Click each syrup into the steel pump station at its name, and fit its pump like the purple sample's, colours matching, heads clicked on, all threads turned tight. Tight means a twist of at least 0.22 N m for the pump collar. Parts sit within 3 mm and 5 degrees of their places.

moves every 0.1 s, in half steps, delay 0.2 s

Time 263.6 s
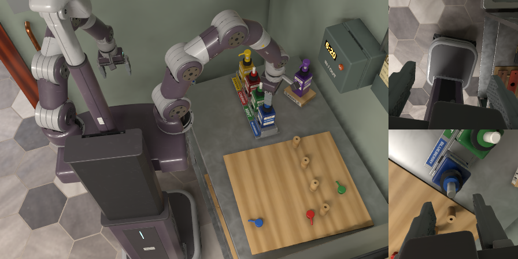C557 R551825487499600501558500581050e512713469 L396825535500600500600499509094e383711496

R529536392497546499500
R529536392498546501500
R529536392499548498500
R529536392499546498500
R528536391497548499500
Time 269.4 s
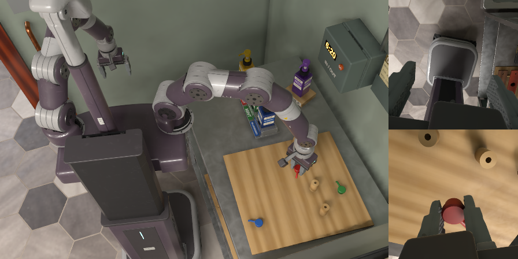C557 R567844432500600500563500423028e525729441 L396825535500600501600500509094e383711496

R469458606503528501500
R468458607503528501500
R467460605501528502500
R468460604501528502500
R468458604503528501500
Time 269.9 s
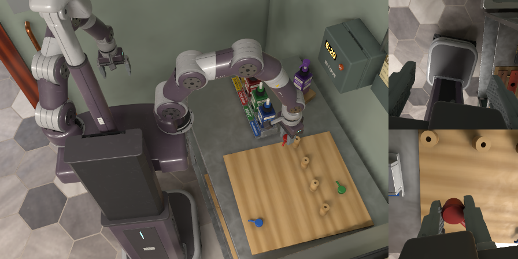C557 R559833459500600499542499409028e518718457 L396825535500600500600500509094e383711496

R468460607503528501500
R468462607503528501500
R467468605503528501500
R467474610503530501500
R467482610501530502500
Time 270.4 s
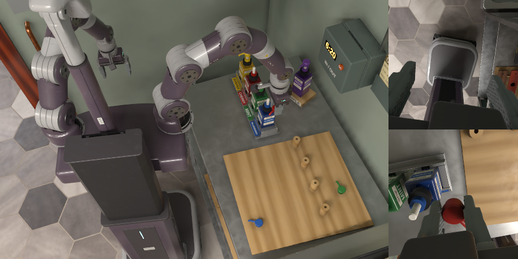C557 R551824485500600499519499402028e509712471 L396825535500600500600500509094e384711496

R467488610501530502500
R466488613503530501500
R465488611503530501500
R466488608503528501500
R468490604503528501500
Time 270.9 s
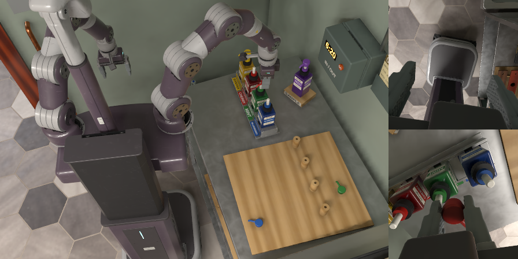C557 R543820513500600499492499400028e504713485 L396825535500600500600500509094e384711496

R473492585503522501500
R482494560502516499500
R489496532502510499500
hold
hold
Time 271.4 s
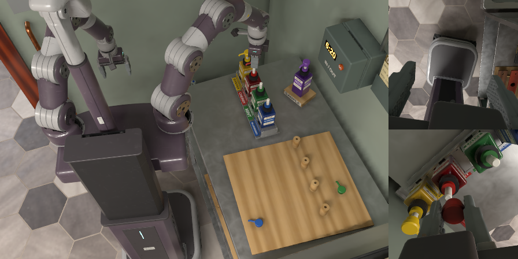C557 R536819535500600499473499404028e501716495 L396825535500600500600500509094e384710496

hold
hold
hold
hold
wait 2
R498508497
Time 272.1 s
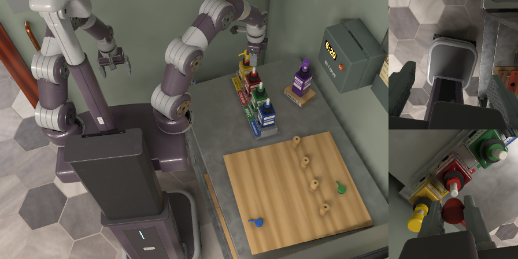C557 R536819535500600500472500404028e501717495 L396825535500600500600500509094e383711496

R500518496
R501528497
R500530500
R497526499
R496520498
R498514497
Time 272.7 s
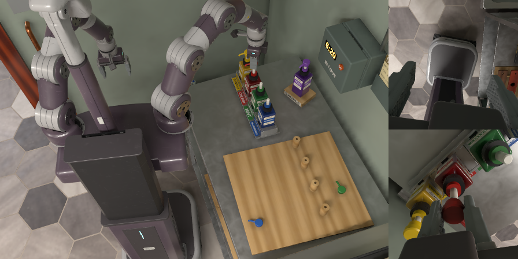C557 R536825535499600500472499404028e503721497 L396825535500600500600500509094e384711496

R498518497
R498526497
R498534497
R498540497
R498544497
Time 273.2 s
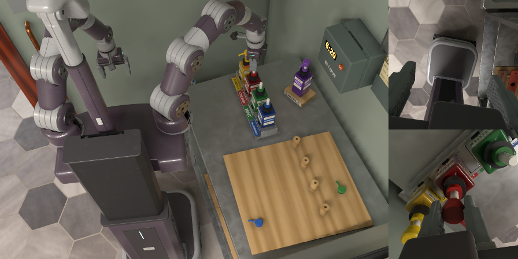C557 R536826535501600500472500404028e503722497 L395825535501600501600499509094e384711497

R502536496
hold
R503520498
R503512498
R503504498
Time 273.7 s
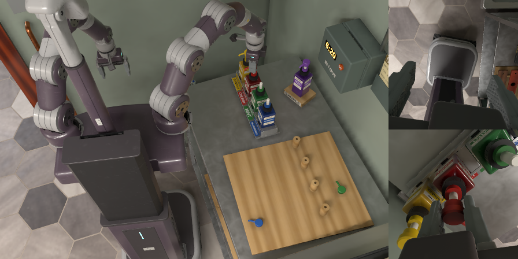C557 R536828535500600501472501404028e503723498 L395825534501600501600499509094e384711497

R503500498
R503498498
hold
hold
R503506498
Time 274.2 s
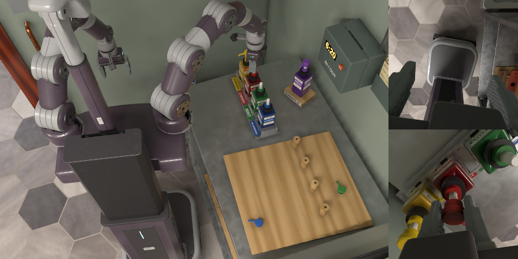C557 R536828535499600500472499404028e503722498 L396825535501600500600499509094e384711496

R503516498
R503524498
R503530498
hold
hold
R503522498
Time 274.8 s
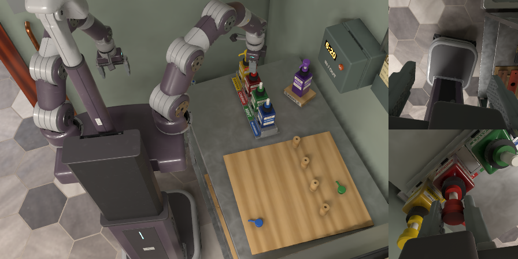C557 R536828535500600500472501404028e504723498 L395825534501600501600499509094e384711497

R502512496
R502504496
R503498498
hold
hold
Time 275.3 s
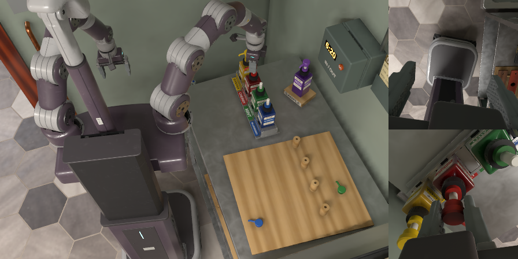C557 R536828535499600500472500404028e503722498 L396825535501600500600499509094e384711496

R502506499
R502516499
R502524499
R502532499
hold
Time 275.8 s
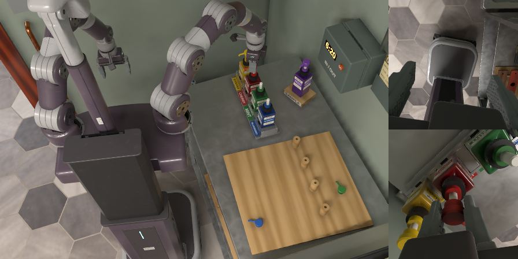C557 R536828535500600500472500404028e504723498 L396825535501600501600499509094e384711496

hold
R501522497
R501512497
R501504497
R501498497
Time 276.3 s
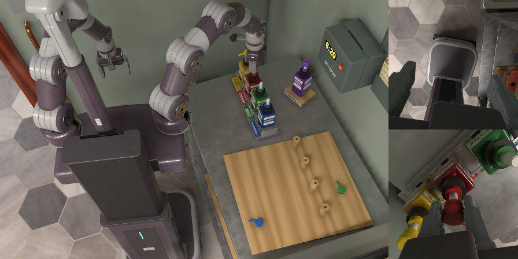C557 R536828535500600500472500404028e503723498 L395825535501600501600499509094e384711497

R502496499
hold
hold
R502506499
R502516499
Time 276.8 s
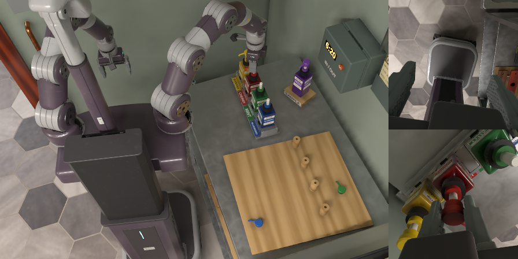C557 R536828535499600499472499404028e503722498 L396825535500600500600500509094e384711496

R502526499
R502532499
R502534499
hold
R501524497
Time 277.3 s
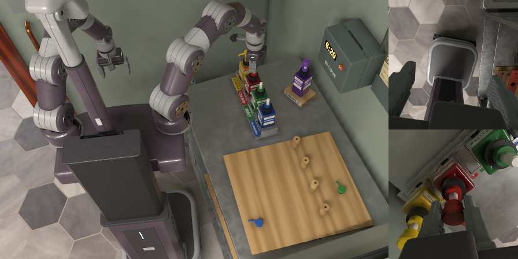C557 R536829535500600501472501404028e504723498 L395825534501600501600499509094e384711497

R501512497499500503500
R501504497
R501496497
hold
hold
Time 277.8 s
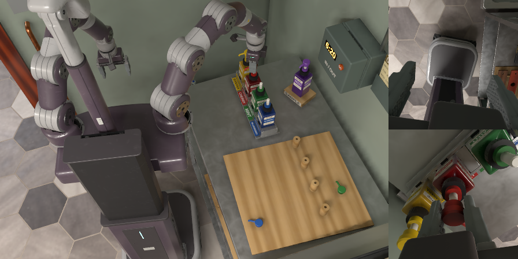C557 R536829535499600500472500404028e503723497 L396825535500600500600500509094e384711496

R502494499
hold
hold
R502492499503500505500
R502488499508500514500
R501482497512500521500
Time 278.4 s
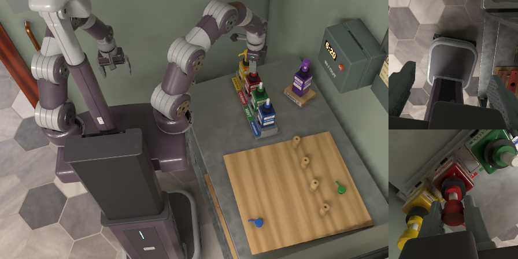C557 R536828535497600500472499404028e504722497 L396825535500600500600500509094e384710496

R501474497513500522500
R499466498512500521500
R497464499510500517500
R496470498506500510500
R498478497503500505500
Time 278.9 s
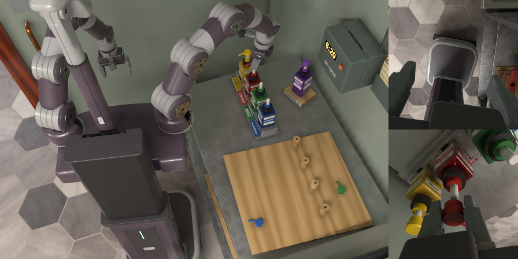C557 R536822535480597510472504404028e508722493 L396825535500600500600500509094e383710496

R499486498
hold
hold
hold
R496510498498502501500
R496522498
